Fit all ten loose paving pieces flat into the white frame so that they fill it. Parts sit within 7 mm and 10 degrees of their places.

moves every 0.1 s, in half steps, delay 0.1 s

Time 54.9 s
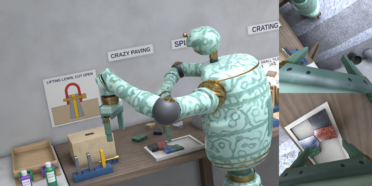C514 R511684727500600500494500600105e544609788 L460628601500600500466500406110e509594553

R423480594501546501500
R423486594500546500500
R424492595501546501500
R423498597503546500500
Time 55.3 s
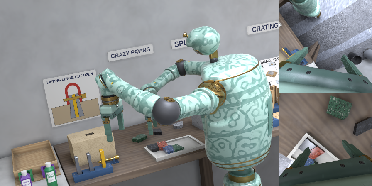C514 R494680747501600499529501596105e549607792 L460628601500600500466500406110e509594553

R423504594503544500500
R431512581501540501500
R446520565501532501500
R467522541501520501500
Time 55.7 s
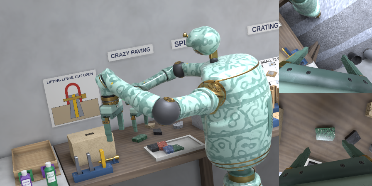C514 R478682766501600499557500582105e545609789 L460628601500600500466500406110e509594553

R483520520501510501500
R494512505
hold
hold
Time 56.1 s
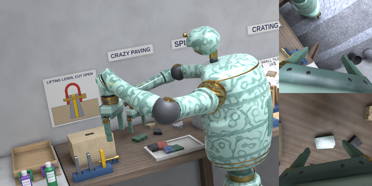C514 R474685771500600500563500578105e543612786 L460628601500600500466500406110e509594553

hold
hold
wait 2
R499518499500502500500
R497536497
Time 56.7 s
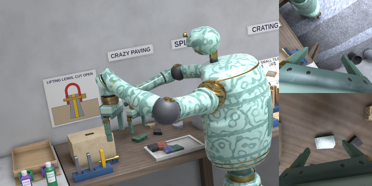C514 R474686771500600500563500578105e543612786 L460628601500600500466500406110e509594553

R499542499
R500540500500500500487
R500532500
R500522500
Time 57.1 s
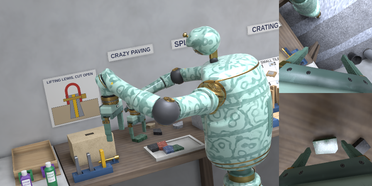C514 R474695770501600500564500577092e541617785 L460628601500600500466500406110e509594553

R501510499
hold
hold
hold
hold
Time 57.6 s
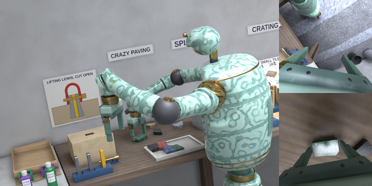C514 R474697770500600500564500577092e541619784 L460628601500600500466500406110e509594553

hold
R500498500500500500460
R500498500500500500460
R500500500500500500490
R500500500500500500490
R500500500500500500490
hold
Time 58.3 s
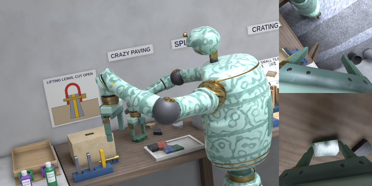C514 R474697770501600500564500577081e541619784 L460628601500600500466500406110e509594553

hold
R500490500
R501482499501500501500
R503474494
R506472486500494500500
R513462464500482500500
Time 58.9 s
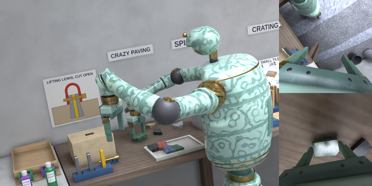C514 R474694770500600500564500577081e542617785 L460628601500600500466500406110e509594553

R522456437500470500500
R530458414500460500500
R536464397499454499500
R538472390499450499500
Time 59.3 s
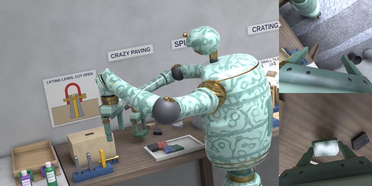C514 R478686757499600501546500589081e542612786 L460628601500600500466500406110e509594553

R538478387499448499500
R540486386499448499500
R540494386499446499500
R540502386500446500500
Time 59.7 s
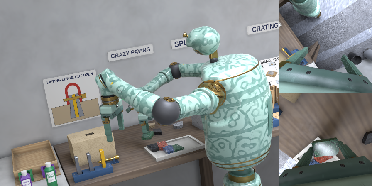C514 R487682733500600500509500600081e538608782 L460628601500600500466500406110e509594553

R538506390500450500500
R535514401499456499500
R529522422499464499500
R517522453500476500500
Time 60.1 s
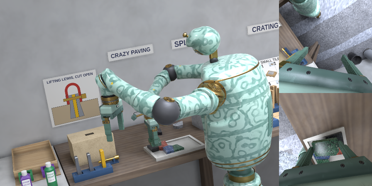C514 R496684710500600500471500596081e530609771 L460628601500600500466500406110e509594553

R508516479500490500500
R505510493
R501502499
hold
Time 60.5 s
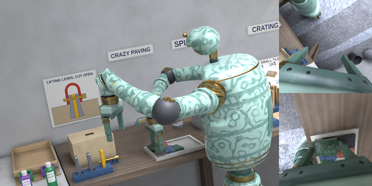C514 R498688703500600500460500592081e527611766 L460628601500600500466500406110e509594553

hold
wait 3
R501500499500498500500
R501502499497496500500
R501504501
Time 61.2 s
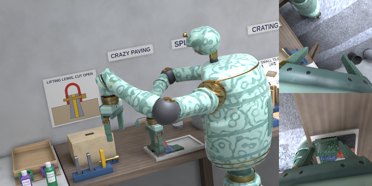C514 R498688703500600500460500591081e527611766 L460628601500600500466500406110e509594553

R501506501
R500510500
R501510499
R504508502
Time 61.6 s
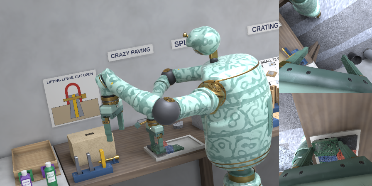C514 R498690703500600499459501591081e527613767 L460628601500600500466500406110e509594553

R505506506
R505506506
R503506503
R501506501
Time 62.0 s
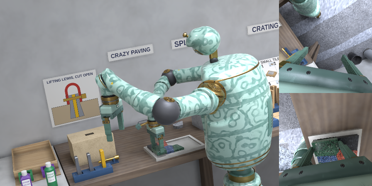C514 R499692704500600499459501591081e528614767 L460628601500600500466500406110e509594553

R500504500
R500502500
hold
hold
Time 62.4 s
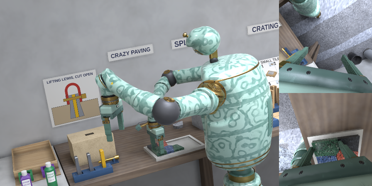C514 R499693704500600499459501591081e528615767 L460628601500600500466500406110e509594553

R501498499500500500510
R501498499500500500508
hold
R501500501
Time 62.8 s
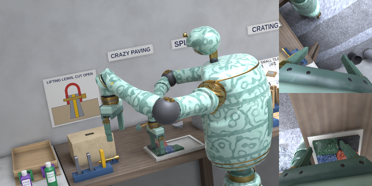C514 R499693704500600499459501591089e528615767 L460628601500600500466500406110e509594553

hold
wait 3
R500486500
R501472501503500500500
R505472509
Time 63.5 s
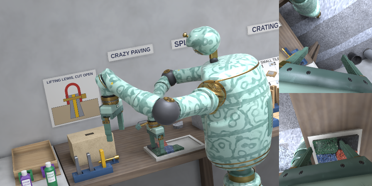C514 R499692704500600499459501591089e528614767 L460628601500600500466500406110e509594553

R509478522500500500491
R519476551500498500500
R530472578500496500500
R539472597500496500500
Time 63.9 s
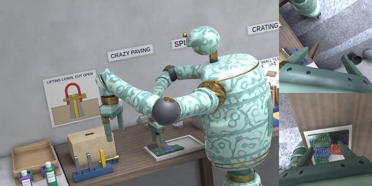C514 R502686712500600500458500591080e531610773 L460628601500600500466500406110e509594553

R546476607500496500500e578466580
R545478613500496500500
R544482611501496499500
R545486613500494497500
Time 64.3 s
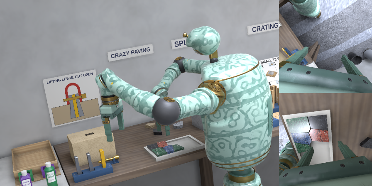C514 R510681736499600500455500589080e548603791 L460628601500600500466500406110e509594553

R545488613500494497500
R545492616501496499500
R547496614501496499500
R545500616501494499500
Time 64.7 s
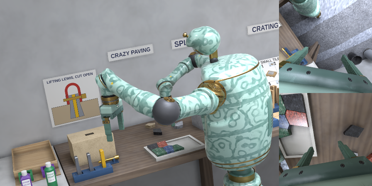C514 R520679761500600499452500588080e571601803 L460628601500600500466500406110e509594553

R544504614
R545508616501496499500
R544510611501494499500
R539518600
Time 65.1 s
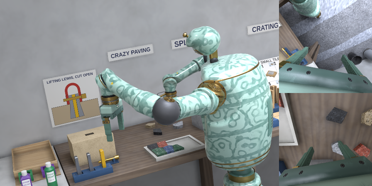C514 R529680786500600499448501586080e593603807 L460628601500600500466500406110e509594553

R531524582503498500500
R521524553503498500500
R510518526
R504510510
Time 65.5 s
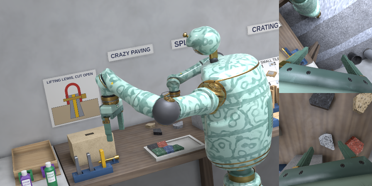C514 R534684801500600500447500585080e603606807 L460628601500600500466500406110e509594553

hold
hold
hold
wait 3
R500518497500498500500
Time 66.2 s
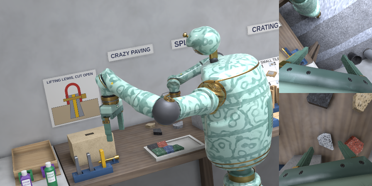C514 R534685802500600500447500585080e603606807 L460628601500600500466500406110e509594553

R499536496
R500542497500498500500
R500540500500498500486
R500532500
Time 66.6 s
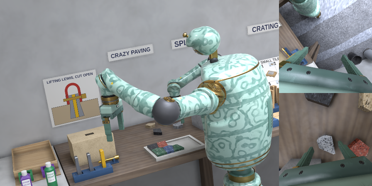C514 R534693801500600500445500584080e601607807 L460628601500600500466500406110e509594553

R501520499
R500510500
hold
hold
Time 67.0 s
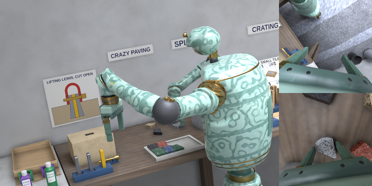C514 R534697801500600500445500584066e598608807 L460628601500600500466500406110e509594553

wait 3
R501498499500500500460
R501498499500500500460
R501500501500500500460
R501500501500500500490
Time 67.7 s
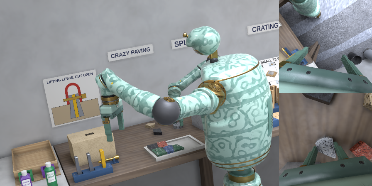C514 R534697801500600500445500584054e598608807 L460628601500600500466500406110e509594553

R500500500500500500490
R500500500500500500490
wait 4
R500492500
R501482499
R499474493500498500500
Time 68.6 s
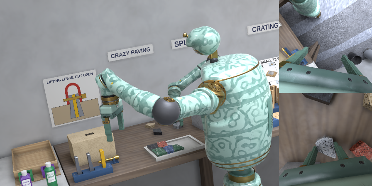C514 R534696801500600500445500584054e599608807 L460628601500600500466500406110e509594553

R497472484500494500500
R491466457500482500500
R485460430500470500500
R478462404500458500500
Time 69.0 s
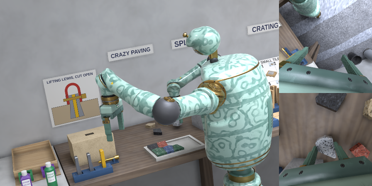C514 R533689794500600500437500578054e599607807 L460628601500600500466500406110e509594553

R476470387500452500500e441478500
R475476383500450500500e427480496
R473480381499448499500e410482490
R475488380499448499500
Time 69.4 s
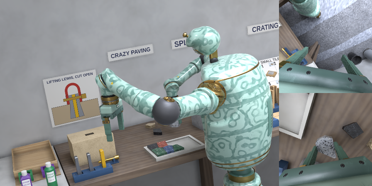C514 R528683770500600501413499550054e588603807 L460628601500600500466500406110e509594553

R472492380497448500500
R471496378497448500500
R472504380499448501500
R479512393499454501500
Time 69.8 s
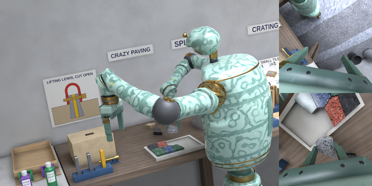C514 R523682743500600501401500512054e564601800 L460628601500600500466500406110e509594553

R486520413500462500500
R493522444500476500500
R496518471497490500500
R499510490497496500500
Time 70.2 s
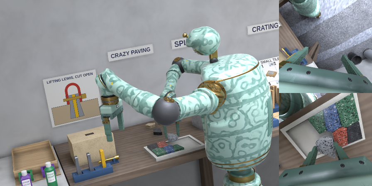C514 R520686727500600501401500488054e546603789 L460628601500600500466500406110e509594553

hold
hold
hold
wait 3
R500500500
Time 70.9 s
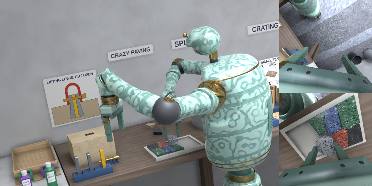C514 R520687727500600500401500487054e545605789 L460628601500600500466500406110e509594553

R499504501499500501500
R500506503
R501508501
R501510499
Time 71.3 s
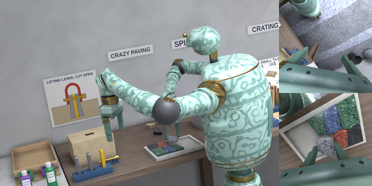C514 R520689727500600499401500487054e546605789 L460628601500600500466500406110e509594553

R501510499
R501508499
R500508497
R500508494
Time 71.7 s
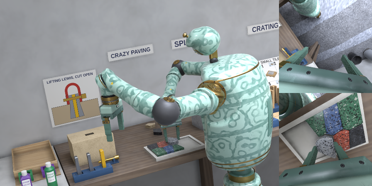C514 R520691727500600499401500487054e545607789 L460628601500600500466500406110e509594553

R500506497
R499506499
R496506498500502500500
R496504498
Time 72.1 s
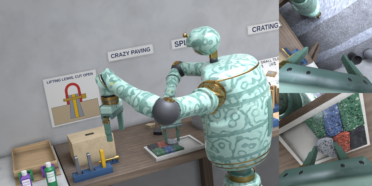C514 R519693726500600499401500487054e544608788 L460628601500600500466500406110e509594553

R499500499500502500500
hold
hold
R500498500500500500510
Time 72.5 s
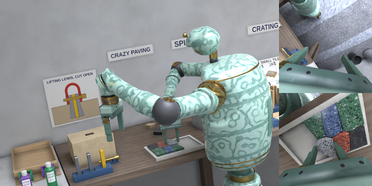C514 R519694726500600499401500489054e544609788 L460628601500600500466500406110e509594553

R500498500500500500507
hold
hold
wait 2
R501486499
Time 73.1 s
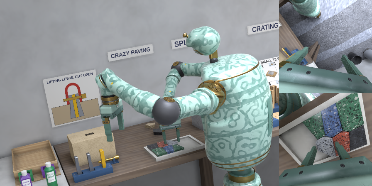C514 R519694726500600499401500489061e544609788 L460628601500600500466500406110e509594553

R501474501503500500500
R498474510503506500500
R493478525500516500515
R484474557500532500500
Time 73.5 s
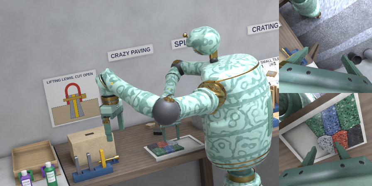C514 R519690727500600501400500490061e544606788 L460628601500600500466500406110e509594553

R477470585500548500500
R472470603500560500500
R469474617500568500500
R467478622500568500500e557488527
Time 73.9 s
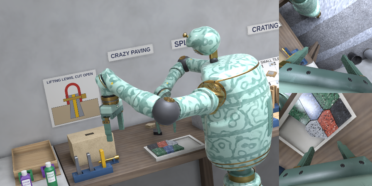C514 R513683744500600500403500524076e556603797 L460628601500600500466500406110e509594553

R467482622501568501500
R467486619501568501500
R467490622503570500500
R467496622503570500500
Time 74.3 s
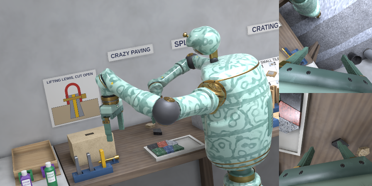C514 R505680770500600499429500570076e567602802 L460628601500600500466500406110e509594553

R467502619501570501500
R467506619501570501500
R467508619503568500500
R469516606503560500500
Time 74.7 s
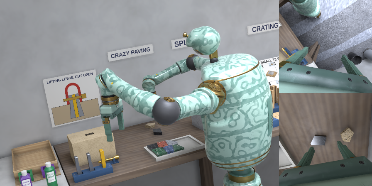C514 R497680797500600499475501597076e567604802 L460628601500600500466500406110e509594553

R474524585503550500500
R484524554503532500500
R492520526501514501500
R495512507501504501500
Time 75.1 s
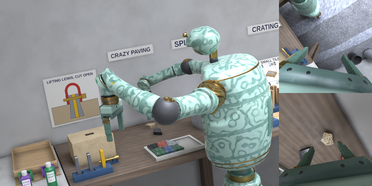C514 R492684816501600499513500599076e559609798 L460628601500600500466500406110e509594553

R499504501
hold
hold
hold
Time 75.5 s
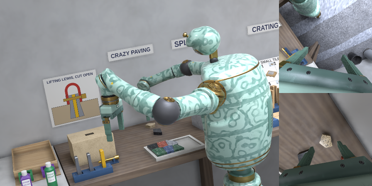C514 R491686817500600500515500599076e558610798 L460628601500600500466500406110e509594553

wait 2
R497518497500502500500
R494538497
R496546498
R500544500500500500487
